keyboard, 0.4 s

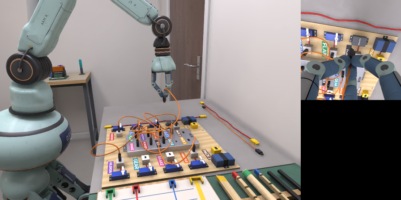R 48 226 762, 3 100 -4, 98 -3 -19, 2, tips 0 -9 147, 8 5 147, -7 5 146. Base. Camera 367, -1 31 95, 100 4 0

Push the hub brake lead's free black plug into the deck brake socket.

> a7 s92 i1 e16 x2
